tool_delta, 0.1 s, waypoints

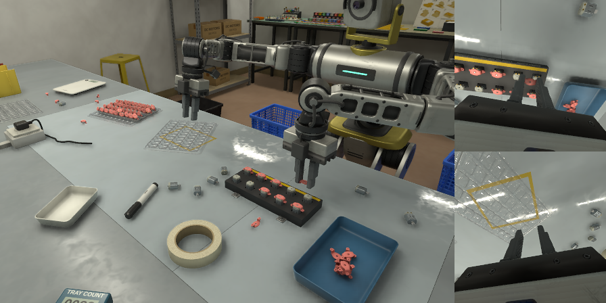R -128 375 936, -12 98 -13, 73 0 -68, 31. L 178 415 612, 1 100 0, 68 -1 -74, 23. Base. Camera 486, -1 48 88, 100 2 0

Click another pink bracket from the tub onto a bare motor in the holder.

R500500500500501500500 L451427498501499498477 B500500500
